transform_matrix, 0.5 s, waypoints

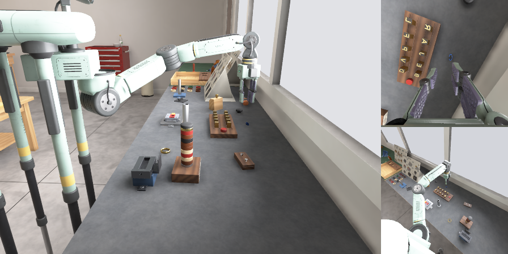R 839 58 132, -1 -1 -100, 100 9 -1, 33. Base. Camera 377 -976 417, 18 92 -36, 98 -20 0
matrix: -0.086 0.996 -0.012 0.839 0.996 0.086 -0.009 0.058 -0.008 -0.012 -1.000 0.132; gripper: 0.033
base: 0.000 0.000 0.000

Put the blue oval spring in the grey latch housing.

matrix: -0.121 0.993 0.005 0.862 0.993 0.121 -0.004 0.050 -0.005 0.004 -1.000 0.064
